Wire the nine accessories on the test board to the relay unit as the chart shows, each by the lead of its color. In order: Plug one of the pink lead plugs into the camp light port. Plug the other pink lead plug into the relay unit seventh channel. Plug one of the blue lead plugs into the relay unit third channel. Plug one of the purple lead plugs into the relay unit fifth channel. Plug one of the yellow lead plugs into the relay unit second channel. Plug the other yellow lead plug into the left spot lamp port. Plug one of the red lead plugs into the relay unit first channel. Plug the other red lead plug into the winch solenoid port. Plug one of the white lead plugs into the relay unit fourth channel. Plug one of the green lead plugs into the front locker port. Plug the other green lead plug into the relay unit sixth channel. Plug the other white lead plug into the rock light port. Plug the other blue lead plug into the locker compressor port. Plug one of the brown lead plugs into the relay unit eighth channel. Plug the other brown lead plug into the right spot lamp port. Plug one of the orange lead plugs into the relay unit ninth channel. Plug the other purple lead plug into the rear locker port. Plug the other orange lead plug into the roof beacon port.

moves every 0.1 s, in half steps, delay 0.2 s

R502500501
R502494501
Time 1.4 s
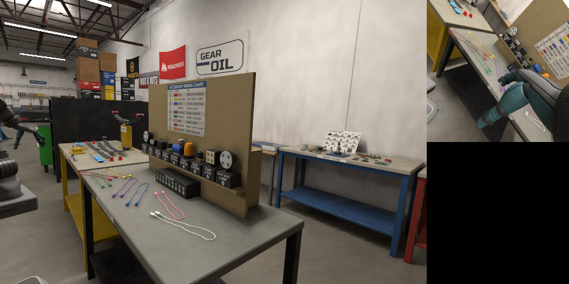C509 R285551506500600500561500579080t513490603i518589604m503589605e213523530

R502482501e500482500
R502462501e500464500
R502442501e502448499
R502432501e502442499
R502432501e502440499
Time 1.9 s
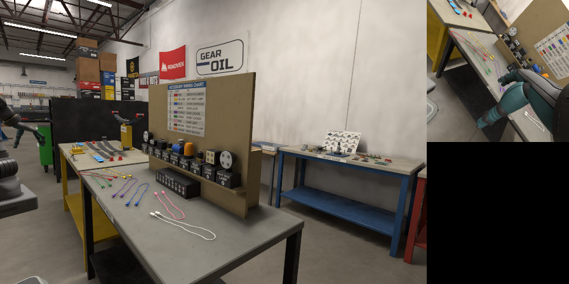C509 R285549506500600500561500579080t513490603i518589604m503589605e213521530

R501436502e500440500
R501444502e498440501
R501458502e496446501
R502476501
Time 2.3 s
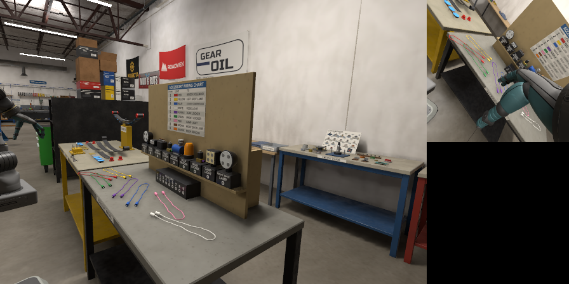C509 R285539506500600500561500579080t513490603i518589604m503589605e213512530

hold
hold
hold
hold
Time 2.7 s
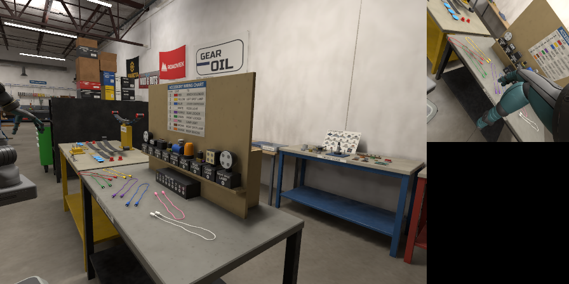C509 R285534506500600500561500579080t513490603i518589604m503589605e213506530

B502498499
B507490494
B514479488
B521468482
B528459477
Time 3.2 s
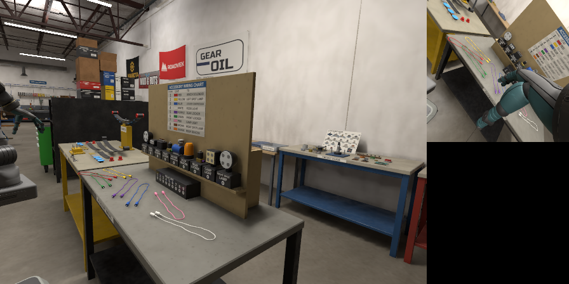C509 R286534505500600500562500579080t513490603i518589604m503589605e214506530

B533451472
B536446469
B538443468
B538443468
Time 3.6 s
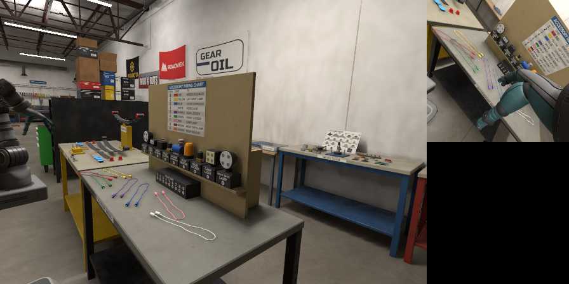C509 R304534500500600500566500575080t513490603i518589604m503589605e233505529

B536446469
B532451472
B528458476
B522467481
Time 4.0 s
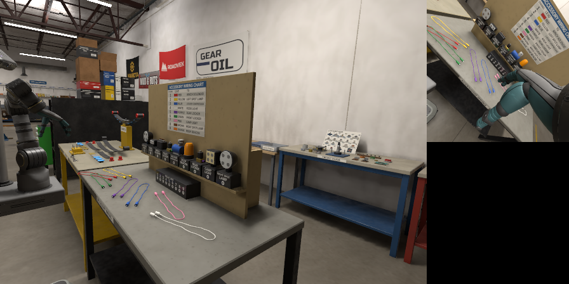C509 R329534490500600500573500569080t513490603i518589604m503589605e261506525

B515478487
hold
hold
hold
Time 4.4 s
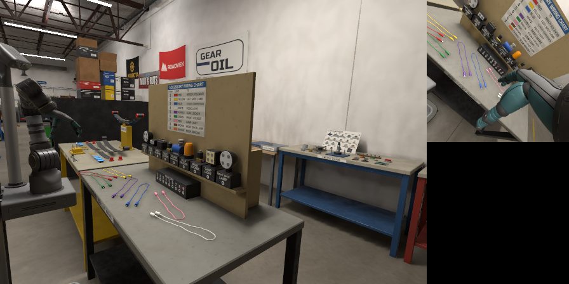C509 R345534482500600500576500565080t513490603i518589604m503589605e278506521

hold
hold
hold
hold
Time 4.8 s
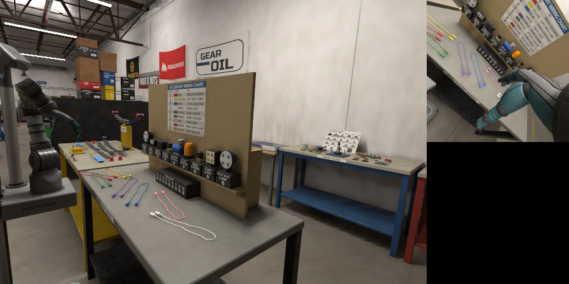C509 R344534482500600500576500564080t513490603i518589604m503589605e279506521

hold
Ri499500500m500496500
Ri498500500m500476497
Ri496500500m501455480
Ri496500500m501454466
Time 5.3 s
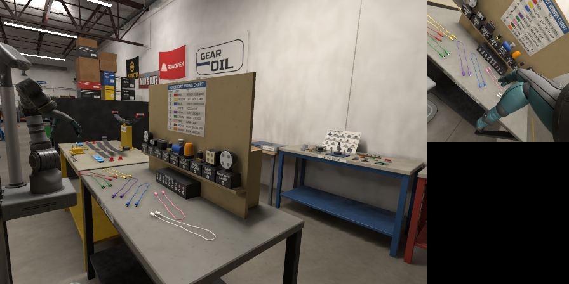C509 R344534482500600500576500564080t513490603i517589604m503587605e279506521

Rm501471462
hold
hold
Rm500500496
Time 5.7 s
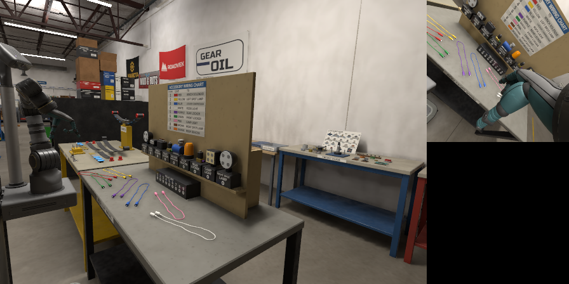C509 R344534482500600500576500564060t513490603i513588604m504537570e279506521

R505498503t500502501i500498501m500500498
R530492513502502501500t500507501i500493499
R560482523505502503500t500510498i500488494
R595474539508504506500t500512494i500488490
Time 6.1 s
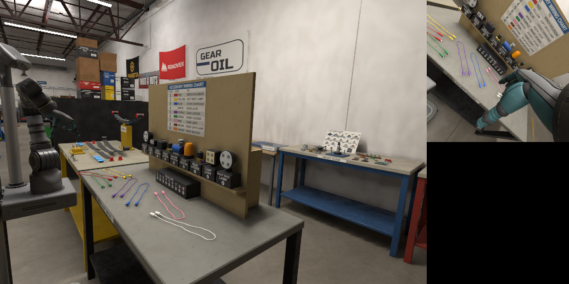C509 R345534482500600500577500564057t513491604i513585605m505537562e279505521

R621468550508504508500i500489488
R636468561510506508500i500490491
R642472568510506508500t497498492i501490495
R640482576512506507500i501491499
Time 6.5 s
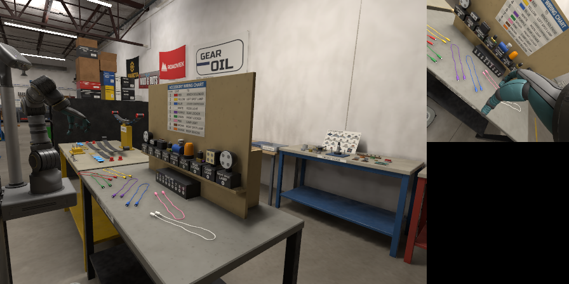C509 R357530487497600503578500563032t517509603i513570594m505537562e284505519

R637494586513506509500t499499488i501495500
R625518595515506508500t499506492i500496500
R610540603515506508500t501511495
R597562609514506507500t501510497
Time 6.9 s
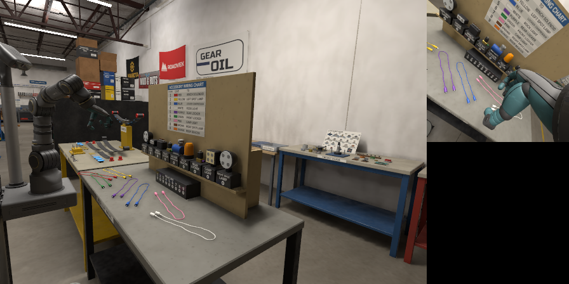C509 R377527498492599509579501561029t513507595i514560592m505537562e297504515

R591574608512506507500t501507499
R592584604512506507500t500502499
R594588597512508507500t500501500
R596596588512508507500t500503500
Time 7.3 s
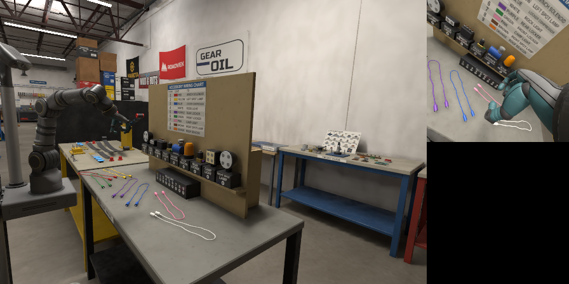C509 R392536514488598516581500558017t514518591i514559591m505537562e305505515

R594604580512506505500t500503499i501496499
R590612573510506506500t500501500i500499500
R586620566510504506500t500503499i500497499
R581626563510506506500t500500501i499502500
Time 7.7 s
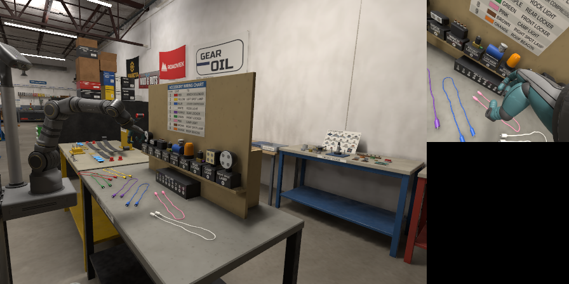C509 R405550528484596523583500556014t514520590i514557591m505537562e315508515

R580630557509506504500
R575634556509504504500t500499500i500502501
R574636553507504504500
R572636553507504504500
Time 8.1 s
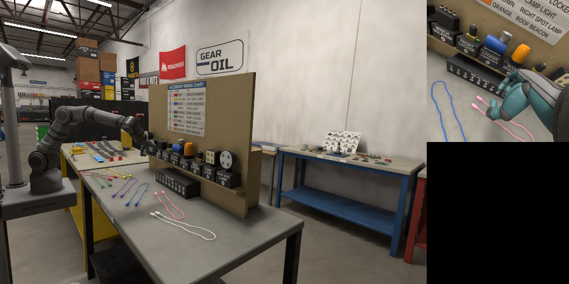C509 R419570539481594528584501554014t514521591i514558591m505537562e330516517

R572638551507504502500
R567638550507504502500
R561636544507504502500
R548624533
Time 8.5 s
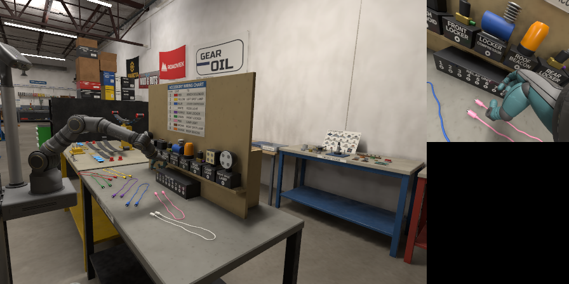C509 R428587546479593532585501553014t514520590i514559592m505537562e339524518

R532606520
R517574510
R507542504
hold
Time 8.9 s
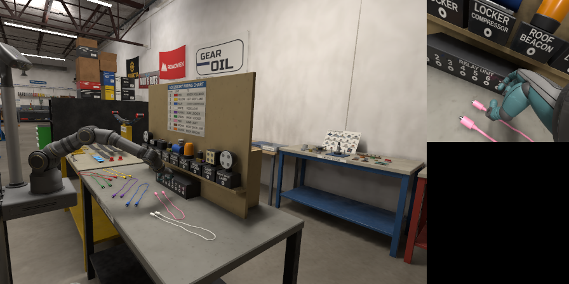C509 R435605551478591534586501552014t514520590i514559592m505537562e349537519

hold
R500502500500502500500
hold
hold
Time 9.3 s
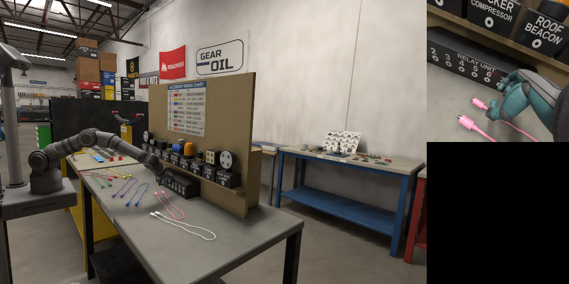C509 R435609552479591534586500551014t514520590i514559592m505537562e351540519

R491526513500502500500
R482552526
R478572533500504500500
R479576530
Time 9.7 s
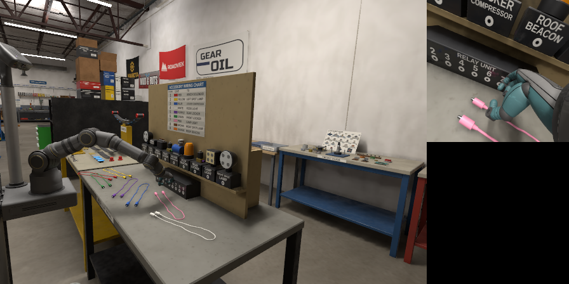C509 R435611552479591535586500551014t514520590i514559592m505537562e351540519

R485568521
R490558511
R495540505
R499522502
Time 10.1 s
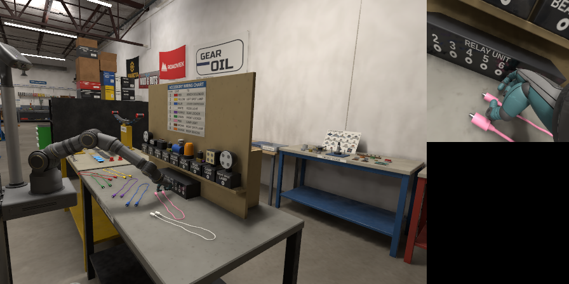C509 R432621556480591535587500549014t514520590i514559592m505537562e351541519

hold
Rt500502500i500497500
Rt500505500i500495500
Ri500495500
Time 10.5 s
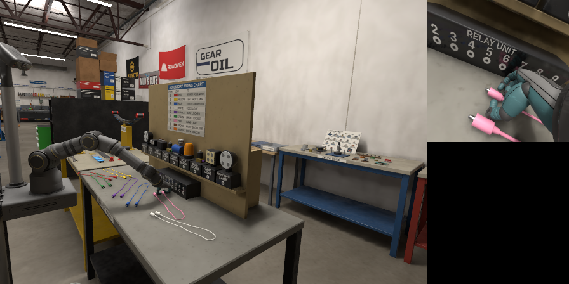C509 R432625557480591535587500549014t514520590i514559592m505537562e353544519

R500500500t501503500i501495500
Rt501502500i501495500
Ri501495500
Rt500502500i500495500
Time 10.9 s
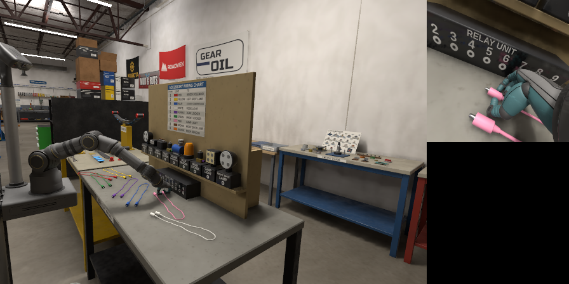C509 R432625557480591535587500549007t514525590i515553592m505537562e353544519

Rt500498500i500499500
Rt500504498i501495497m500500499
Rt501511494i502490493m500500497
Rt502515492i503487491
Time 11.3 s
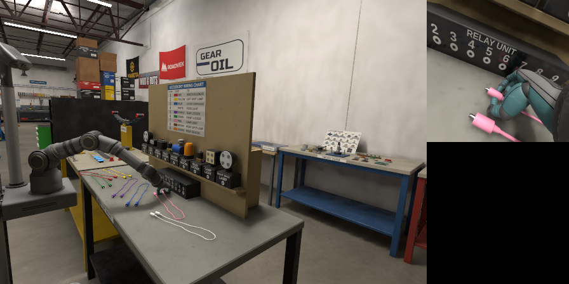C509 R432625557480591535587500549006t515525591i515550592m505537562e353544519

Rt501513494i502488493m500500497
Rt502514494i503487493m500500497
hold
Rm500500497
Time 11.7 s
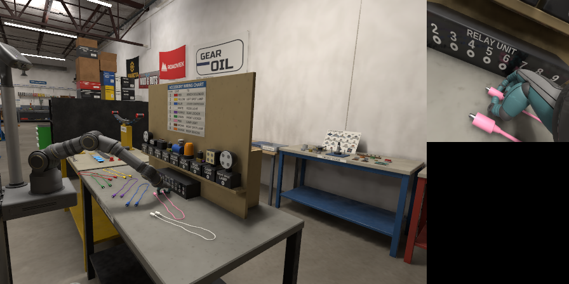C509 R432625557480591535587500549002t515527589i516548590m505537559e353544519

hold
hold
R498478499t502514493m500500498
R493456498
R478430494
